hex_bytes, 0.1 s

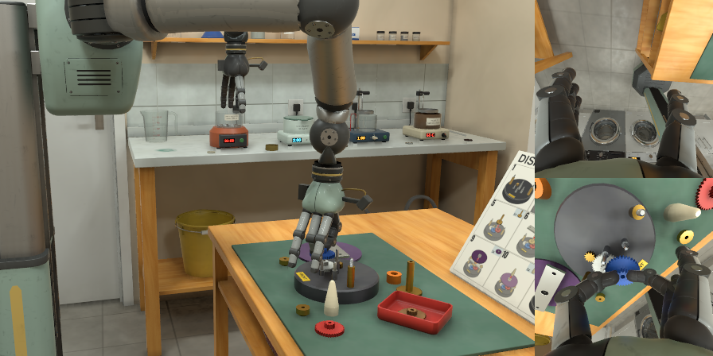R 111 389 1057, -3 100 -5, -52 -6 -85, 9, tips 0 -15 128, 23 78 145, 0 11 130, -23 80 144. L -91 154 1671, 0 100 0, 28 0 -96, 126, tips 0 76 145, 23 -74 147, 0 -74 147, -23 -74 147. Base. Camera 1320, 0 22 98, 100 -1 0

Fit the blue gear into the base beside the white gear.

80380B823800800800FFF800800800800800800800800800800800800800800800800800800000800800800800800800800800800800800800800800800
